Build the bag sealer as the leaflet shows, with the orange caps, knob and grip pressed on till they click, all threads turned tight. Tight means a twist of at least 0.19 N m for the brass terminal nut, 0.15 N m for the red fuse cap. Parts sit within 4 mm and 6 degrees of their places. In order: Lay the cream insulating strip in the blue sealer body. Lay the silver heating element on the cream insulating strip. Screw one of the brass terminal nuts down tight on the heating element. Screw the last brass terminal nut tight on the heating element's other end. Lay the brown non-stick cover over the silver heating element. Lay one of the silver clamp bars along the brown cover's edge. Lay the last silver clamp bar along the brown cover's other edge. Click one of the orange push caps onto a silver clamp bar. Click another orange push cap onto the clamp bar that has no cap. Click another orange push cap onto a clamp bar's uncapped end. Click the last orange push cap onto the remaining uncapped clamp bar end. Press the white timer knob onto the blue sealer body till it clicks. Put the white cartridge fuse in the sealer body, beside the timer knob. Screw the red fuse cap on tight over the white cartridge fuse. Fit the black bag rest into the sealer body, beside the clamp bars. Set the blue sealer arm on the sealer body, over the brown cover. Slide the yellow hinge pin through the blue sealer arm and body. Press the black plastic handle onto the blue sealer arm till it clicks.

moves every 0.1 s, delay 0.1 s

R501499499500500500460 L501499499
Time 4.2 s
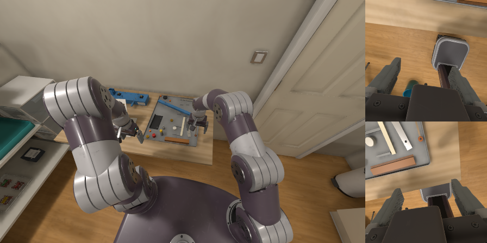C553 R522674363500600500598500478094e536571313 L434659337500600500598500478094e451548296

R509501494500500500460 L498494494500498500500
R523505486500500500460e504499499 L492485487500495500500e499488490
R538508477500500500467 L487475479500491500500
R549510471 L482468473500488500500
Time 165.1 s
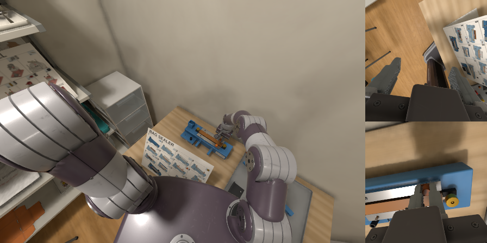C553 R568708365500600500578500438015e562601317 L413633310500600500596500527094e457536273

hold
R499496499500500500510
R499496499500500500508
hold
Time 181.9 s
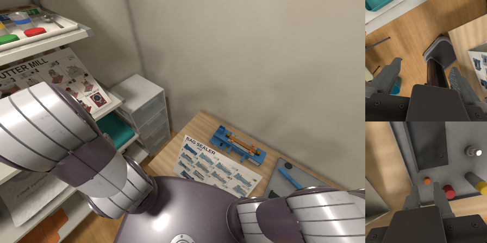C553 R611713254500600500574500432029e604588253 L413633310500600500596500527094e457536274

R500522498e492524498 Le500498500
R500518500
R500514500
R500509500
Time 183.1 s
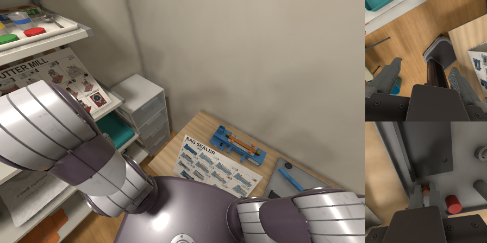C553 R611723253500600500574500432015e603597252 L413633310500600500596500527094e457535274

R502476508500496500500
R505472516500493500500
R509472531500488500500
R514474546500484500500
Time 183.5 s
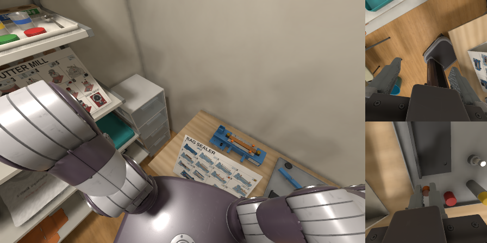C553 R614711261501600500581499441015e604586259 L413633310500600500596500527094e457535274

R515482555500488501500
R514489560500494501500e525488554 Le500501500
R511495560501499500500e518495553 Le500502500
R508498560501502500500e502500546
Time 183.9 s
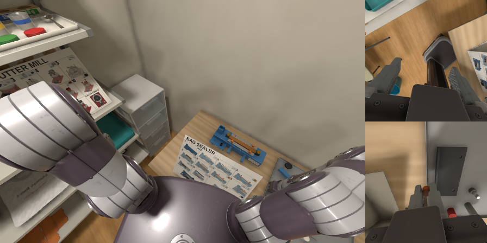C553 R620705285500600499587499450015e609580280 L413633310500600500596500527094e457536274

R505498561501503500500
R501496562501504500500
R498494564501504500500
R493495563501503500500
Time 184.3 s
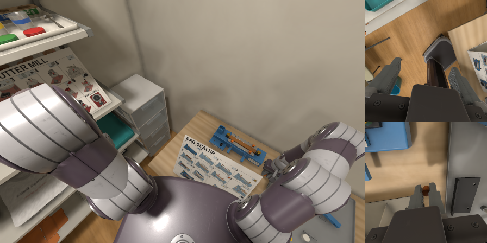C553 R622704312500600499584499445015e604582296 L413633310500600500596500527094e457536273

R489495562501503500500
R485495561502504500500
R481495560502504500500
R477495558501503501500
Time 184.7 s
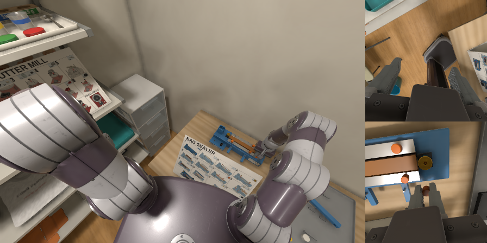C553 R615702339501600500581499441015e594586308 L413633310500600500596500527094e457536273

R474496556501502501500
R472497556501502500500
R471499554501502500500
R472501548
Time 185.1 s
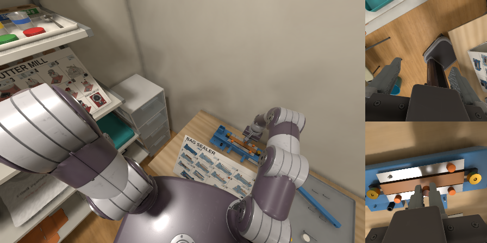C553 R604700363501600499579499438015e584594318 L413633310500600500596500527094e457536273

R478504536501501500500
R485507523
R493505511
hold
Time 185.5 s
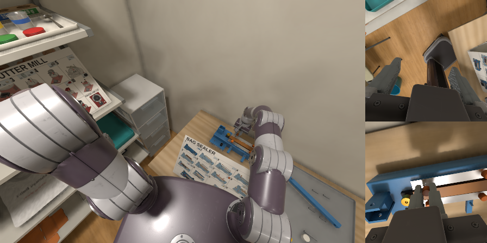C553 R597703374501600500578499438015e579602323 L413633310500600500596500527094e457536273

hold
hold
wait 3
R500499498
hold
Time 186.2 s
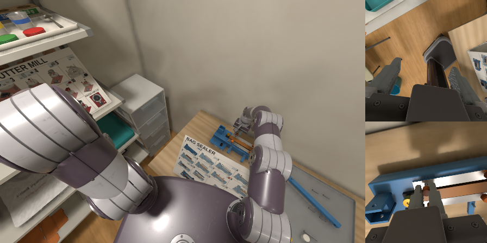C553 R597703374501600500578500438015e579602323 L413633310500600500596500527094e457536273

hold
hold
R499502499
R498506499
R499509499501500500500
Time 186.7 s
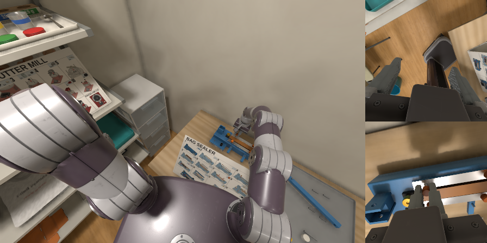C553 R597704374500600500578500438015e579603323 L413633310500600500596500527094e457536273

R500510499
R500511499
R499510499
R499506499
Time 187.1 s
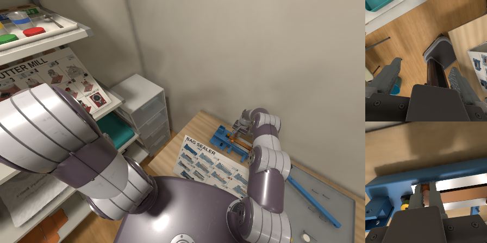C553 R597708374501600501578500438015e579607323 L413633310500600500596500527094e457536273

R500504498
R500500498
R500496498
hold
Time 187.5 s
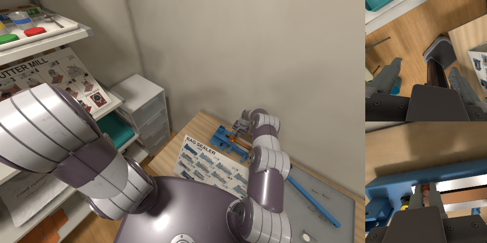C553 R597708374501600501578500438015e579606323 L413633310500600500596500527094e457536273

R499495498
hold
hold
R500495498499500500510
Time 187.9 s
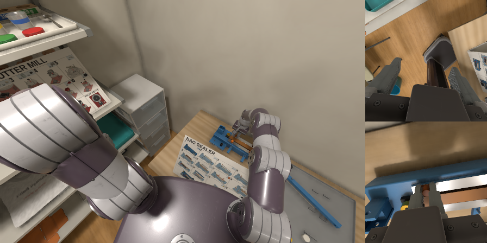C553 R596708373500600501578500438015e579605323 L413633309500600500596500527094e457536272

R500495498499500500508
hold
hold
R500498500
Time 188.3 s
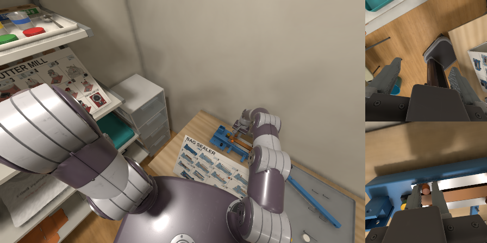C553 R597707374501600500578500438023e579605323 L413633310500600500596500527094e458536273

R500485500
R502472496501500500520
R510474476
R518484454
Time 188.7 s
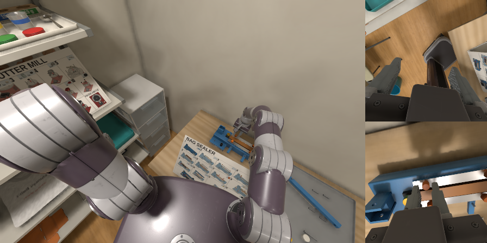C553 R598699372501600501578500438043e580595320 L413633310500600500596500527094e457536273

R523493443
R524501441
R525505440499499500500
R524506441
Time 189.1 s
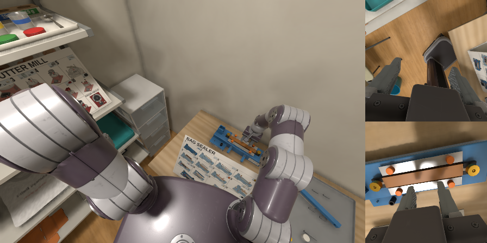C553 R608698349500600502578501438043e589584311 L413633310500600500596500527094e457536273

R524506441498499500500
R524506440
R524506441499499500500
R524506440e529496471 Le500501500
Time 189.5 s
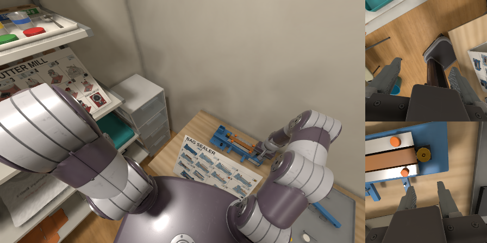C553 R618701323500600501579501439043e600581299 L413633310500600500596500527094e457536273

R524506441499499500500
R524507441499499499500
R524507441499499499500
R524506441
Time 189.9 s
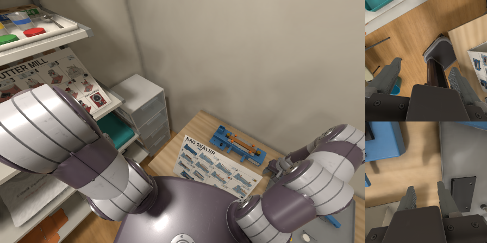C553 R629704298500600501580501440043e612581284 L413633310500600500596500527094e457536273

R524506441499499500500
R524506442
R524507441499499499500
R524507441499499499500
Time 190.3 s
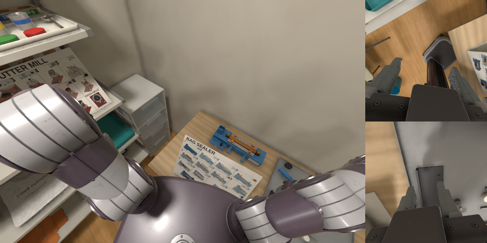C553 R639707273500600501581501441043e621584265 L413633310500600500596500527094e457536274

R524506441499499499500
R523507441
R523509444
R521511448
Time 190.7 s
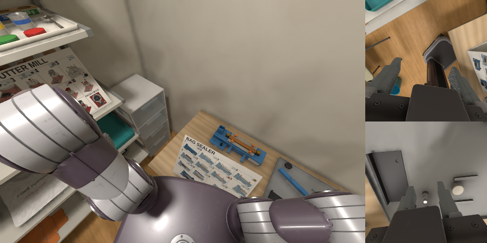C553 R650710249500600501582501442043e625589246 L413633310500600500596500527094e457536274

R515512461499499500500
R510511475
R505507488
hold
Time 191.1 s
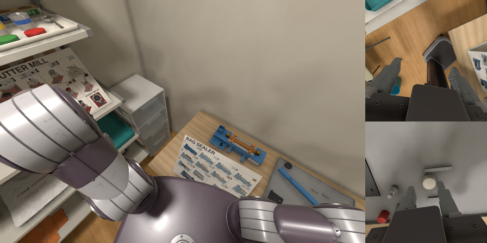C553 R656715234499600501582501443043e626596238 L413633310500600500596500527094e457536274

R499499500499500499500
hold
hold
hold
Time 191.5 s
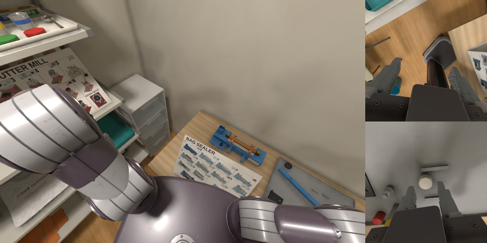C553 R656715233500600500582500443043e626595238 L413633310500600500596500527094e457536274

hold
R499499501
hold
R499499501
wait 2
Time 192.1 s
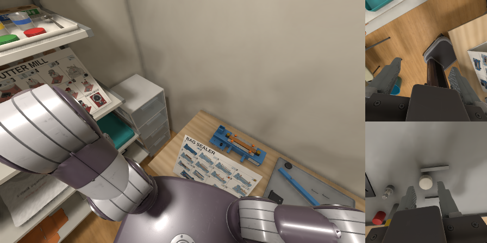C553 R656715234500600500582500443043e626595238 L413633310500600500596500527094e457536274

R499511501
R499522501
R499521500
R499513500
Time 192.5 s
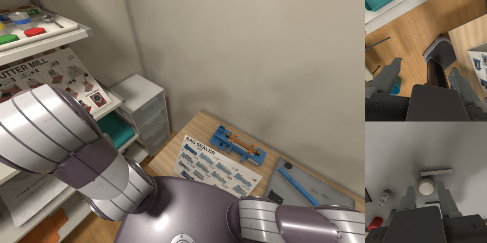C553 R656722234500600500582500443043e627602238 L413633310500600500596500527094e457536274

R498506500
R499501501500500499460
R499499501500500499460
R499499500500500500471
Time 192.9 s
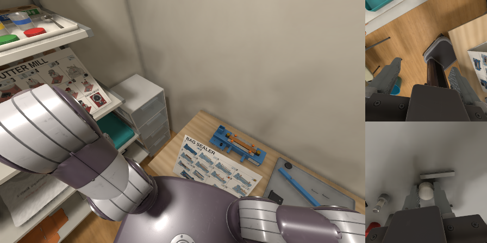C553 R656724234501600500582500443028e628603238 L413633310500600500596500527094e457536274

hold
R500497500
R500489501
R497480504
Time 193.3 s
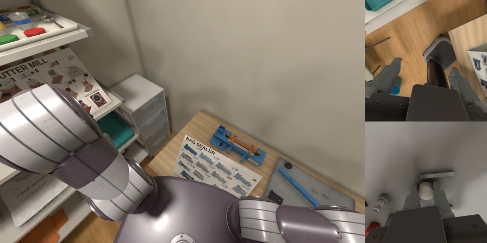C553 R656722234500600500582500443028e627602238 L413633310500600500596500527094e457536274

R488476519
R479477535
R472484547
R468490554
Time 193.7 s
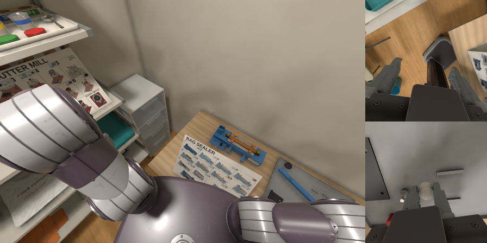C553 R648713247501600500582499443028e625591248 L413633310500600500596500527094e457536274

R467494556501498501500
R466496556501494501500
R465496556500488501500
R466496555500483500500
